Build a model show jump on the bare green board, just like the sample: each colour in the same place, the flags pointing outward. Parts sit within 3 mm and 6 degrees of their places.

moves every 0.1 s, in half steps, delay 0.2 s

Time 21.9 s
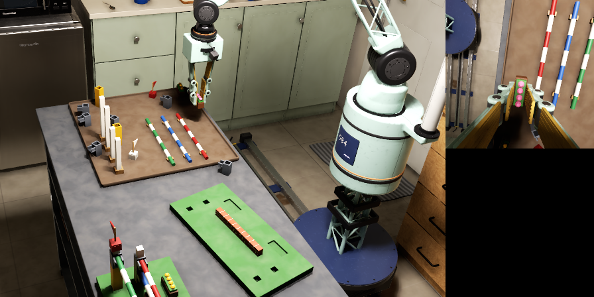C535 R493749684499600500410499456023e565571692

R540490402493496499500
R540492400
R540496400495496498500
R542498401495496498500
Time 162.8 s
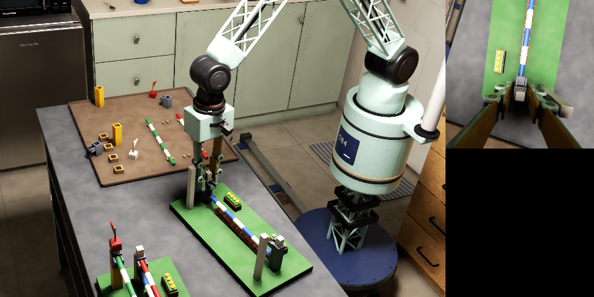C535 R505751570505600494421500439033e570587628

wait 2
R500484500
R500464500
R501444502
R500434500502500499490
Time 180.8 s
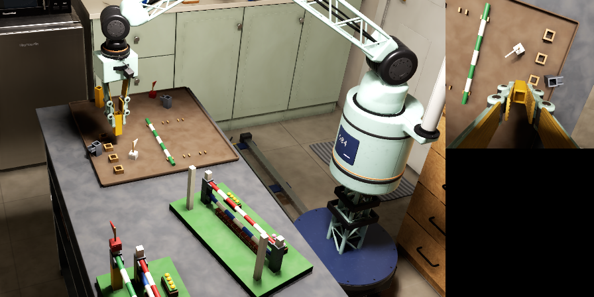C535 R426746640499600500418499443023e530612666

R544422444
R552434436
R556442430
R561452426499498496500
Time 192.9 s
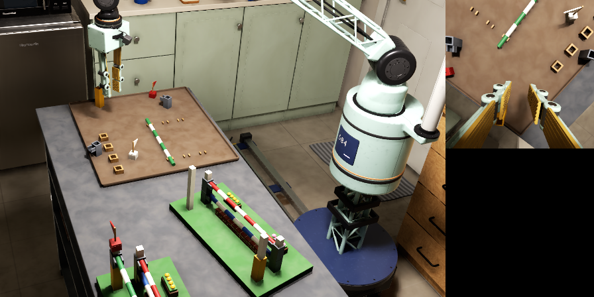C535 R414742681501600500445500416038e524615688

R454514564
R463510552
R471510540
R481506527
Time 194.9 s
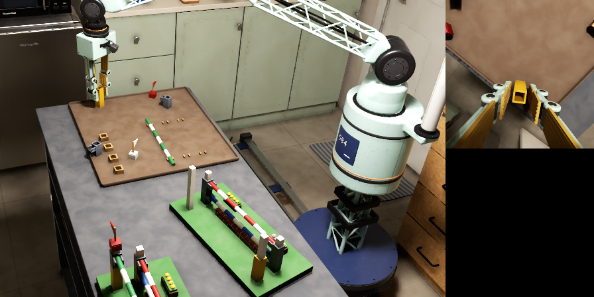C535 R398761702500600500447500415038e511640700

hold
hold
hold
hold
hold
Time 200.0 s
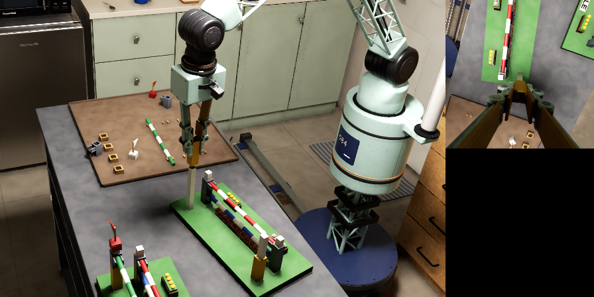C535 R493715561500600500420500439023e576582629

R500502500
R500506500
R501510502
R501510502
R500510500
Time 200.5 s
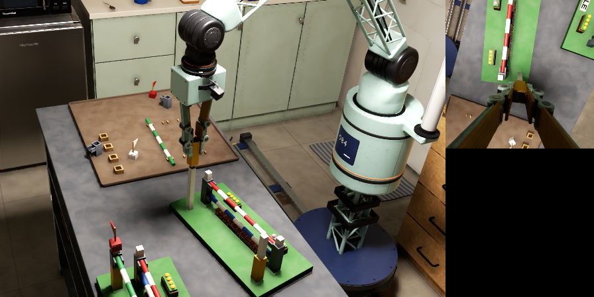C535 R493715561500600500420500439023e576582629

R499510498
R500510500
R500508500
R500508500
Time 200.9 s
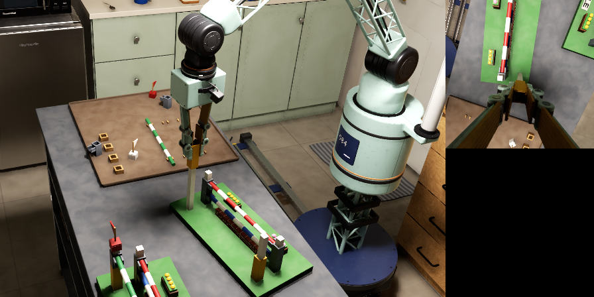C535 R493718561500600500420500439023e576583628

R500508500
R500506500
hold
hold
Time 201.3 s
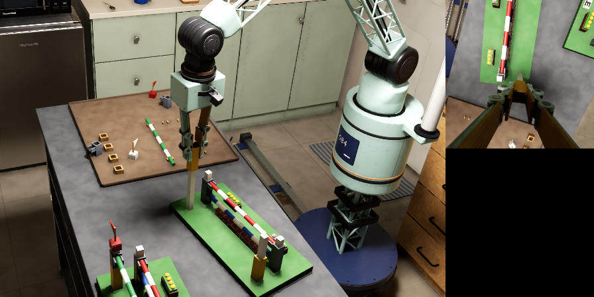C535 R493720561500600501420500439023e575584628

hold
R500516500
R500534500
R500556500
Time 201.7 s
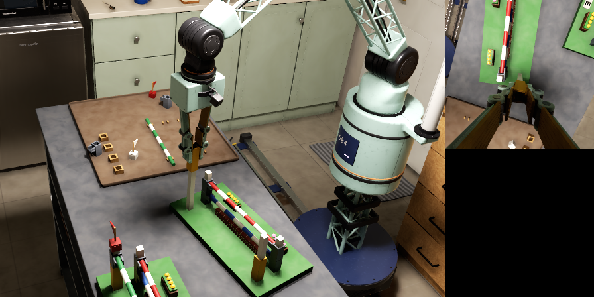C535 R493720561500600500420500439023e575584628

R500568500
R500582500
R500584500
R502578499
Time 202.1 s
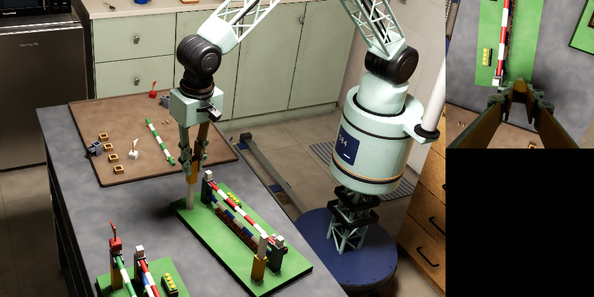C535 R493734561501600501420501439023e572588625

R500570500
R500558500
R500546500
R503532501
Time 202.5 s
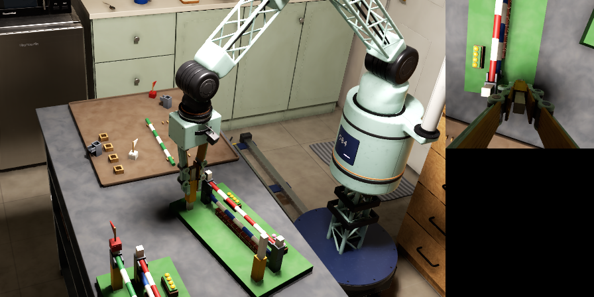C535 R493750561501600501420501439023e567595621

R501520502498500501515
R500508500498500501507
hold
hold
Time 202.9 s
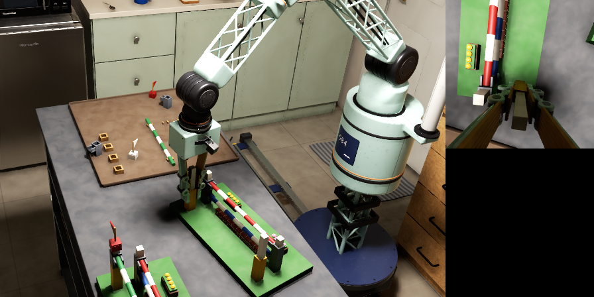C535 R493757561500600500420500439031e564598619

hold
hold
R500484500
R500464500
R500440500
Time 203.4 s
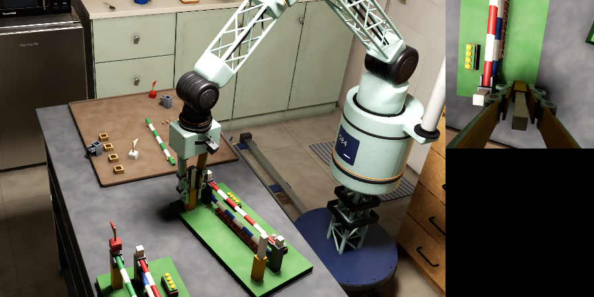C535 R493757561500600500420500439030e564598619

R500426500
R500414500502500499500
R501414502
R500422500
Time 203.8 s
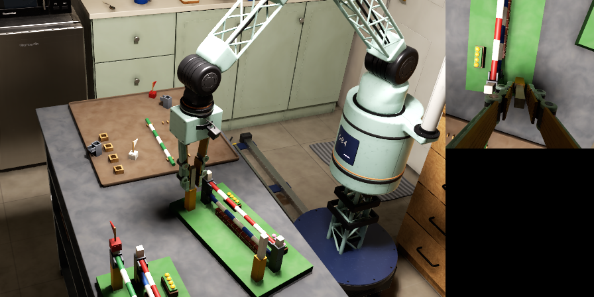C535 R493740561499600500420499439030e570590623

R500432500
R498448505
R497464514502500499508
R493476535
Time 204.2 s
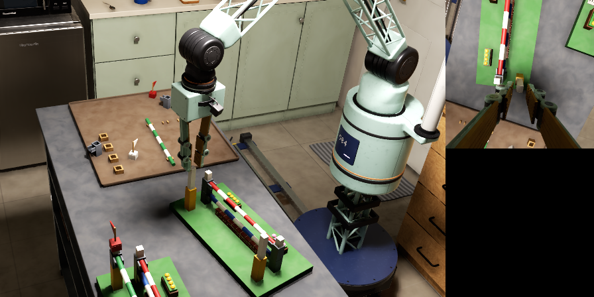C535 R493725561499600500420499439030e574585627

R487484559499498498500
R481496583499496498500
R478506597500494500500
R479512603502492499500
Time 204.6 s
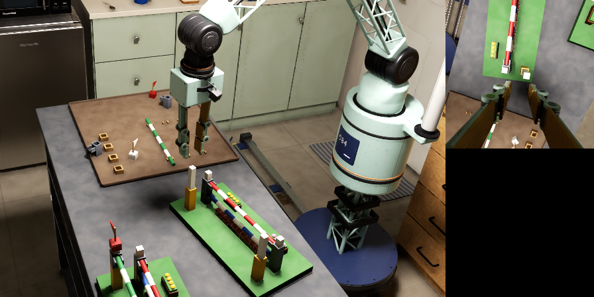C535 R491721571500600500421500439038e575581632

R478516606502492499500
R477520604502492499500
R479520603502492499500
R479522603503494501500
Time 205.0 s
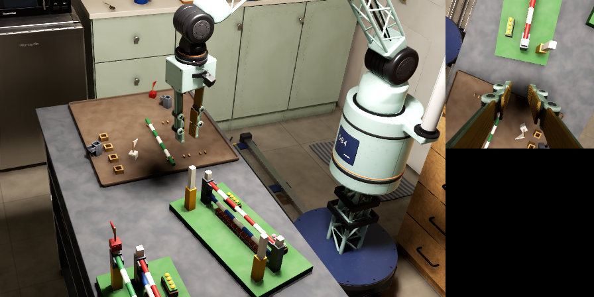C535 R486724593500600499425499434038e573577644

R477526604504494500500
R479524603504492500500
R478528601503492501500
R479528603503492501500
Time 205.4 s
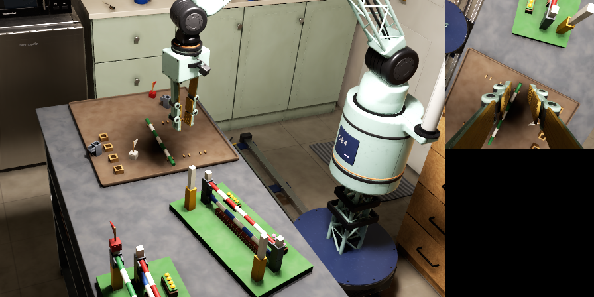C535 R482729616500600499429499430038e569575655

R479528603503492501500
R478528601504492500500
R478528601504492500500
R478528601503492501500
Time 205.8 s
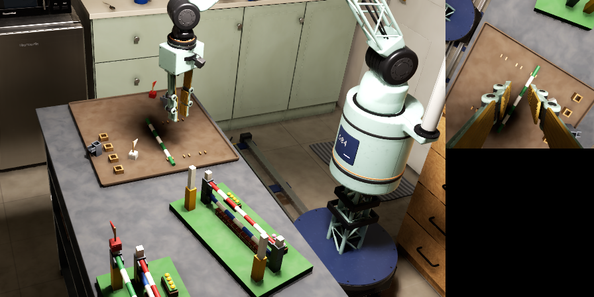C535 R477735639500600499433499425038e565575666

R479528603503494501500
R479526603503494501500
R478528601503492501500
R478530601503492501500
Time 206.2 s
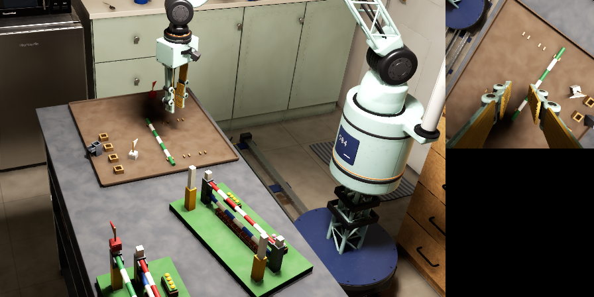C535 R472742662500600499438499422038e559577678

R478530601503492501500
R480528601504492500500
R480526596504494500500
R481524587503494501500
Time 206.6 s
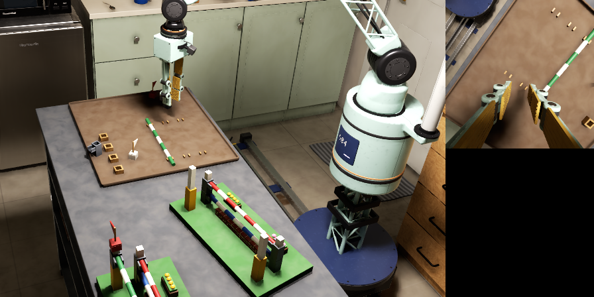C535 R468748685501600498443499418038e553581690

R484522578
R487516564503498503500
R489514548
R493510531
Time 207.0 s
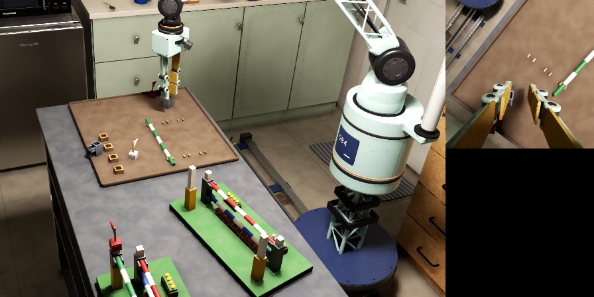C535 R464753703501600498446499416038e548586701

R496504521
R497502510
hold
hold
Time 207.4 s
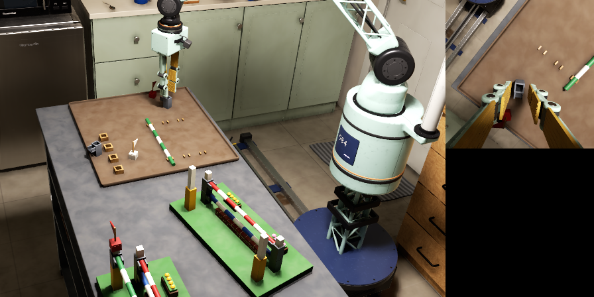C535 R463755710500600499447499415038e546587705

hold
R500514500
R498530501
R498544501
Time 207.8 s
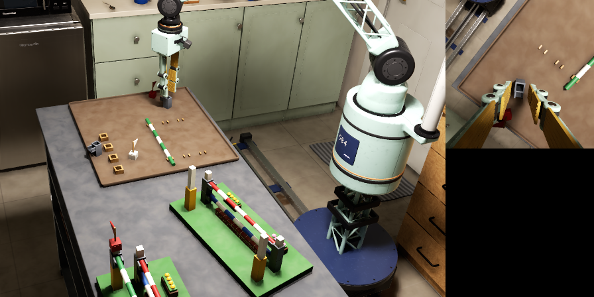C535 R462755710500600500447500415038e546587705

R500548500
R500540500
R500526500
R502512499
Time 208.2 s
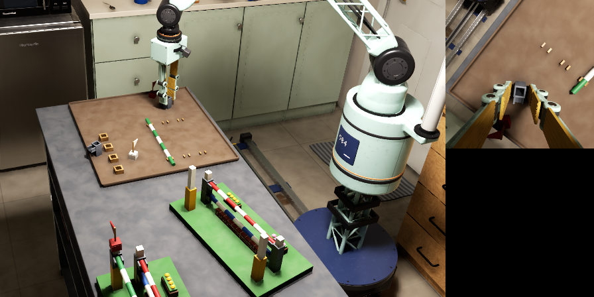C535 R462765710500600500447500415038e542592705

hold
R500500500
R500500500500500500476
hold
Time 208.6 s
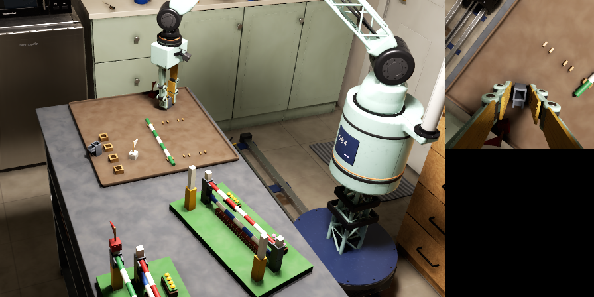C535 R462767710500600500447500415038e540594705

hold
hold
hold
hold
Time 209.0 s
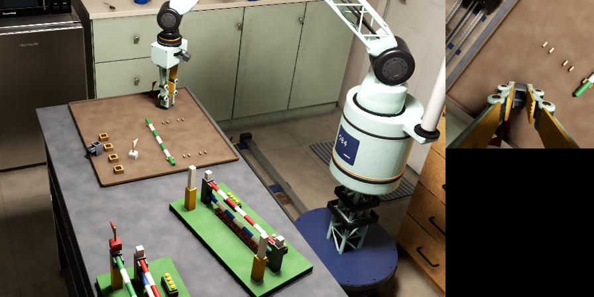C535 R462767710500600500447500415023e540594705

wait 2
R500482500
R500466500
R501458497
R503460490
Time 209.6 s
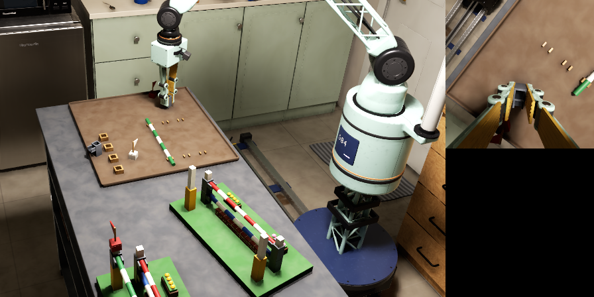C535 R462765710500600500447500415023e541593705

R510460472
R519460449
R527462427502502499500
R533462411
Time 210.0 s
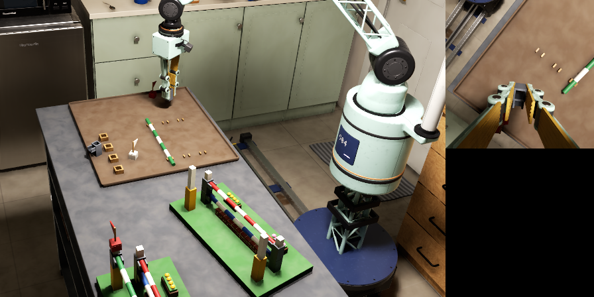C535 R465755704499600500446500416023e548586702

R535466404499504498500
R537468403
R538470401497504497500
R538472401497506497500
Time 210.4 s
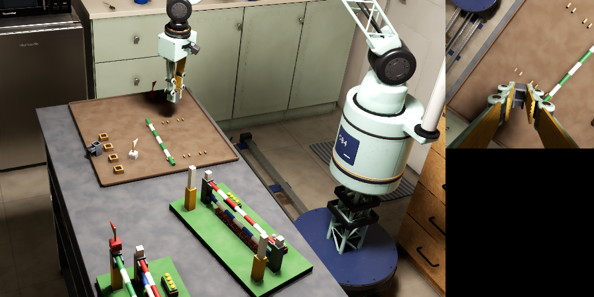C535 R472747683499600502444501417023e556578689

R536476402497506497500
R538476401497506497500
R538476401497506497500
R537476399497504497500
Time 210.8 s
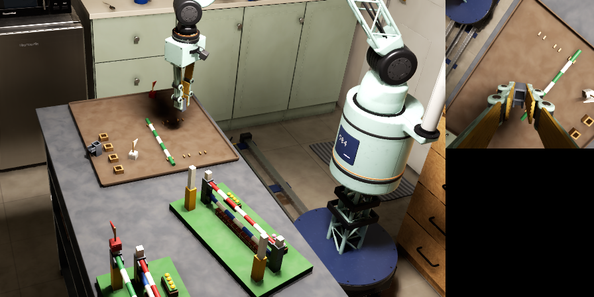C535 R479742664499600502441501419023e562575680

R537478399497504497500
R537480399497506499500
R538480401497506499500
R538478401497504497500
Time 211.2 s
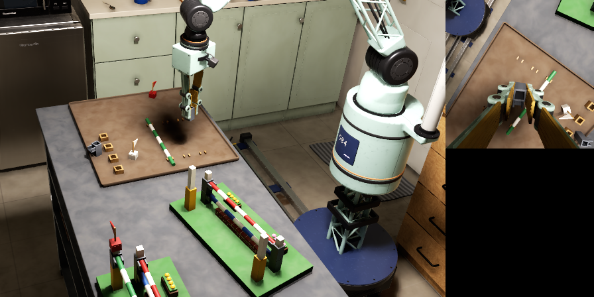C535 R488737642499600502438501422023e569571669

R537480399497504497500
R537480399497506497500
R537482399497506499500
R537482399496506500500
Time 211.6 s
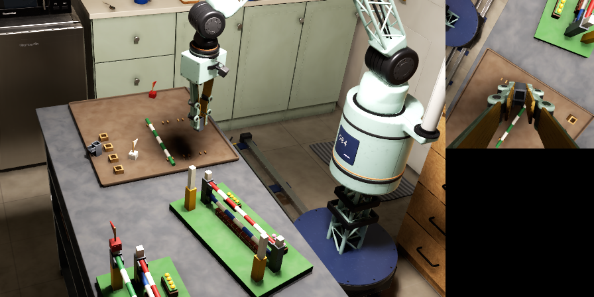C535 R496732620500600502435501424023e576570658

R539482398
R539480398497504497500
R537482399497506497500
R537484399497506499500
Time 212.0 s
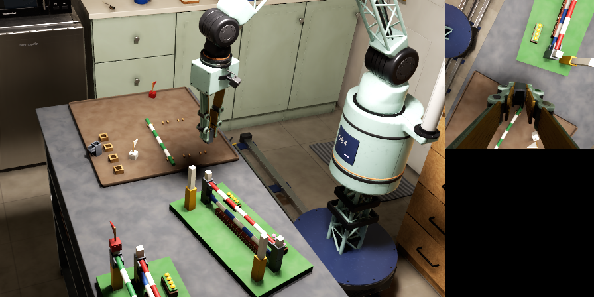C535 R504727597499600501432500427023e582569648

R537484399497504499500
R536482397497504499500
R536482397497506499500
R537484399497506499500
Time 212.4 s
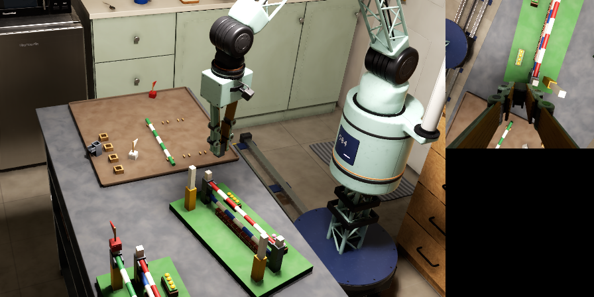C535 R513723575499600502429501430023e587571637

R538486401496504500500
R537486399496504500500
R537484399497506499500
R537488399497506499500
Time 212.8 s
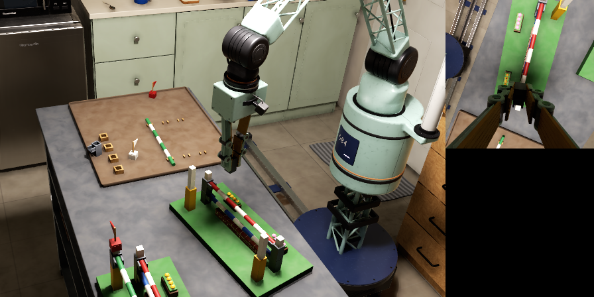C535 R521720553499600501426501433023e591574626

R537490399497504499500
R539488398496504500500
R537490399496506500500
R537492399
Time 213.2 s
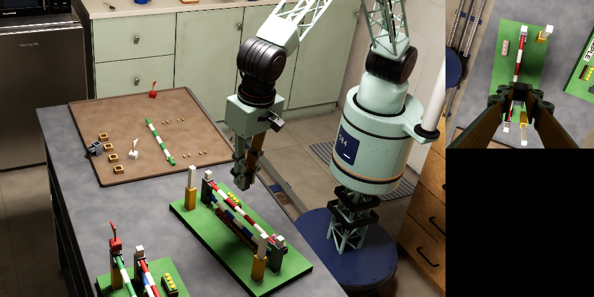C535 R529716530500600502423501436023e594580614

R535498404497504499500
R532502414
R525506428
R520510442
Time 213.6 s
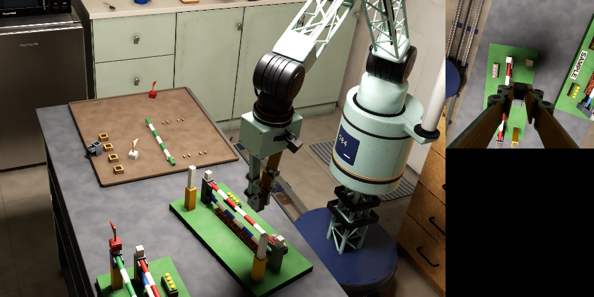C535 R537715509500600502421501439023e597588602

R513518462
R507524480
R503524490
R501520497
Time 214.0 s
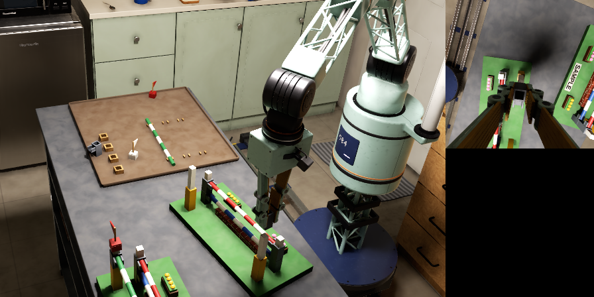C535 R542719497500600501421501439023e598596592

hold
R498502501
hold
hold
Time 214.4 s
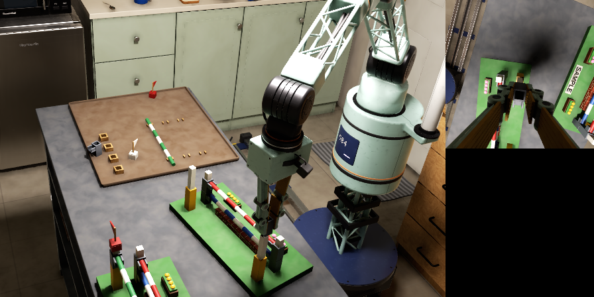C535 R542721497500600500421500439023e598597592

R501500502501502502500
R503500501504502505500
R502498499507500508500
R501502497507500506500
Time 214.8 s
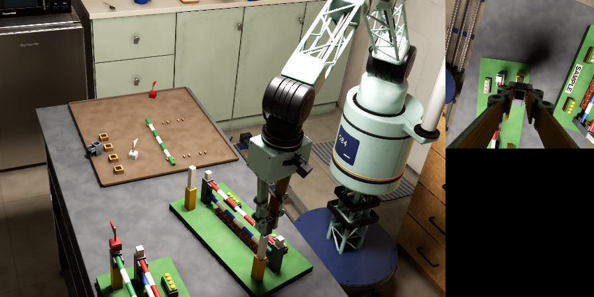C535 R542721497500600501420500440023e598596592

R500508500
R498512501
R500512500
R500510500
